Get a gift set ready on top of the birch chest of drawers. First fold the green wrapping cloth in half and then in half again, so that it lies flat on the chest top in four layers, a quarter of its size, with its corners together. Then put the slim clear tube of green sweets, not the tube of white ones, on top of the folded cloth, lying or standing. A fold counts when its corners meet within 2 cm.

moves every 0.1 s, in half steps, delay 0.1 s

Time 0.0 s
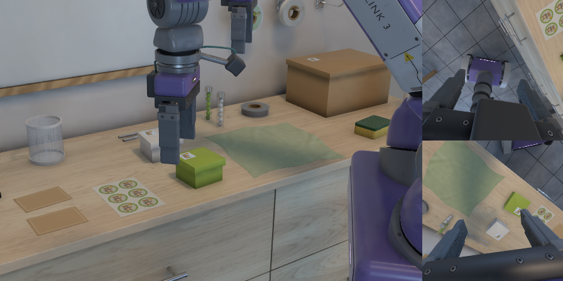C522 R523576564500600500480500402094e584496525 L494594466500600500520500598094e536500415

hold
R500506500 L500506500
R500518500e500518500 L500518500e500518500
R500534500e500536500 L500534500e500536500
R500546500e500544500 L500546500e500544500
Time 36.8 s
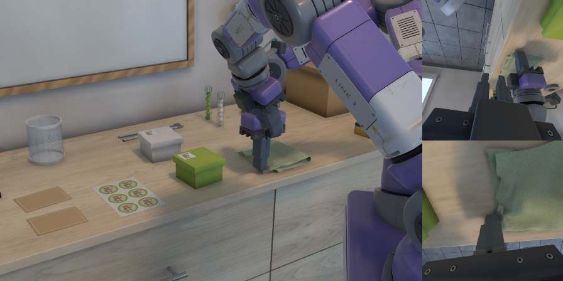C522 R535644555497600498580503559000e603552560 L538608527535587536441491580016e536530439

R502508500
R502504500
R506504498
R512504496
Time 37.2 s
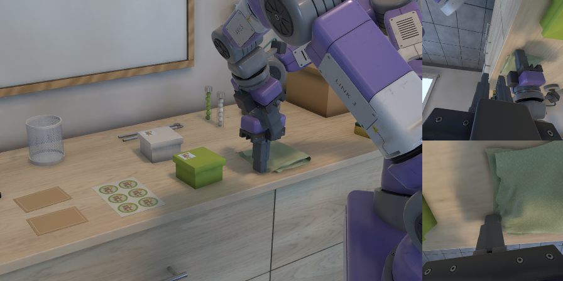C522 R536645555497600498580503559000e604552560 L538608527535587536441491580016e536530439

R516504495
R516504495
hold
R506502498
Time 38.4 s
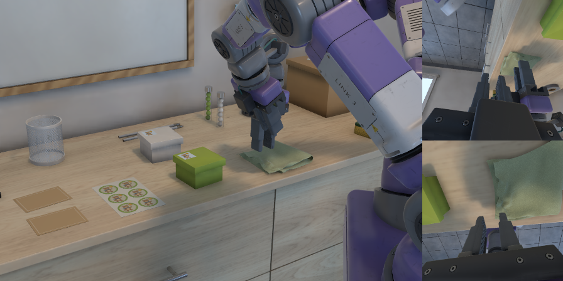C522 R536629555497600497580504559025e607543555 L538608527535587536441491580016e536530439

R498488504
hold
R500500500
hold
R498498502502500500504
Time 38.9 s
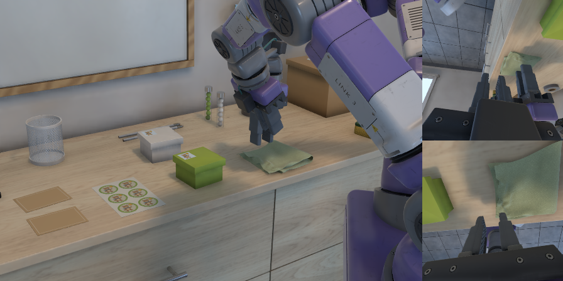C522 R536628556497600497580504559025e607542554 L538608527535587536441491580016e536530439

R493488518508500504500
R489472538514500509512e510488490
R482452563521500515500e517482485
R473438583527500519513
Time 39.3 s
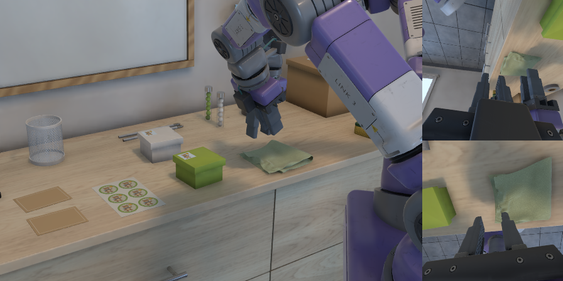C522 R533622564491599507580503560037e609539552 L538608527535587536441491580016e536530439

R468440601529500521500
R464450613531500521503
R462466621533502521500
R459480625535502523504e491524518
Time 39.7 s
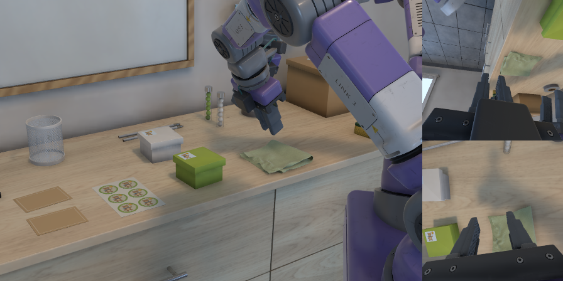C522 R525611587476592529580502560048e609538551 L538608527535587536441491580016e536530439

R459496627533500521500e489540528
R459506625531500519500e483548531
R462508617527500519500e479550531
R466508603525500517503e481548527
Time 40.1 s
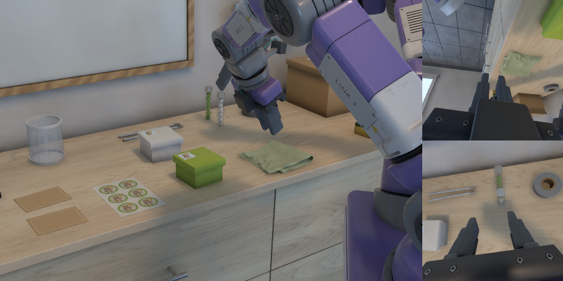C522 R516610614463579549580501560052e606548558 L538608527535587536441491580016e536530439

R475506577520500513500e485538519
R482504549514500509500e488528514
R491502526
hold
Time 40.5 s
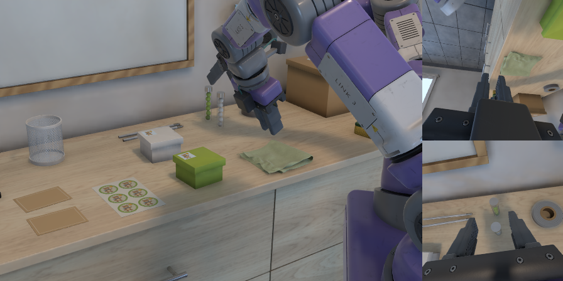C522 R513611626458571557580500560055e603554561 L538608527535587536441491580016e536530439

hold
hold
L500506506502510504500
L502512512502522508503
L503520518502534512500
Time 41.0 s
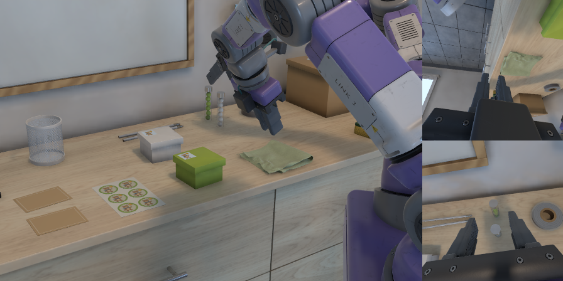C522 R513611626458571557580500560055e603554561 L538608527535587535443490582016e536530439

L505526524503544518504
L505530528505552520500
L503530528507556522505
L503530530507556522500
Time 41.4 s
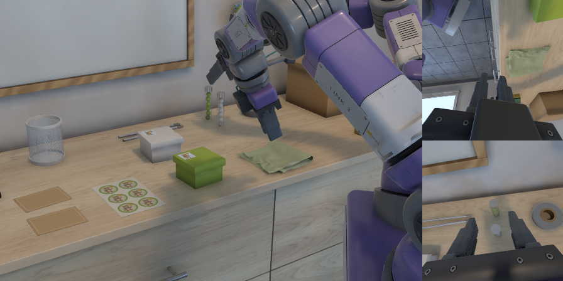C522 R513611626458571557580500560055e603554561 L539615533534591525479482596022e537539450

L503530530505556522500
L503532530505556522500
L501532530505556522503
L501532532507556522500
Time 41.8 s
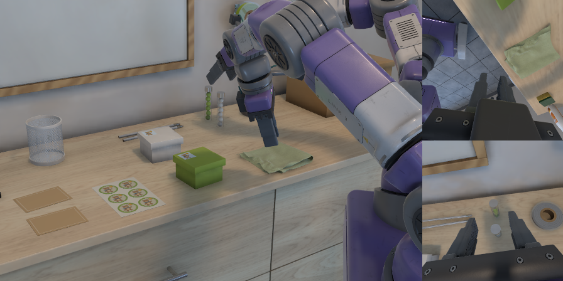C522 R513611626458571557580500560055e603554561 L540621539527595516524478594025e540549460

L501530532507556522500
L503530532505556524500
L501530532505556524503
L501528530505552520500
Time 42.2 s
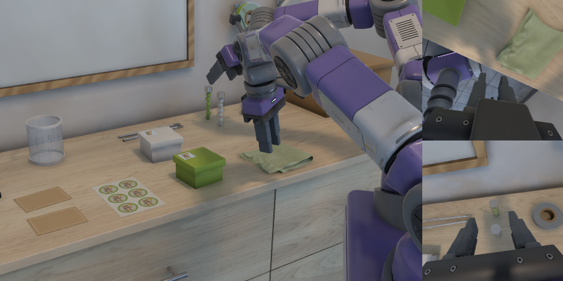C522 R513611626458571557580500560055e603554561 L540628546515598511565482574028e546559469

L501524528505546518500
L501518522505534514500
L499512514504524510500
L500506506
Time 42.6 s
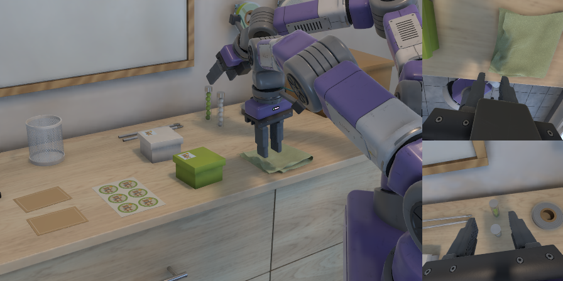C522 R513611626458571557580500560055e603554561 L540633552506599511586489550028e551565473

L500502502
L500500500500500500500
L500500500
hold
L500504500
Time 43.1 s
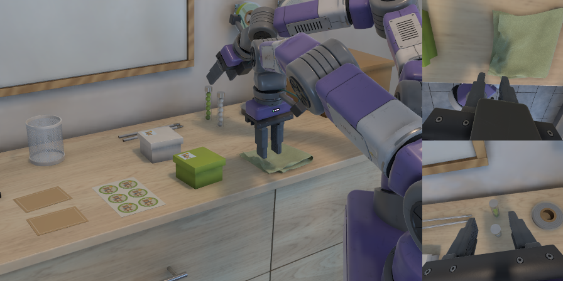C522 R513611626458571557580500560055e603554561 L540633552505599511588490547028e551565473

L498522500
L498540500
L498544500
L500538500
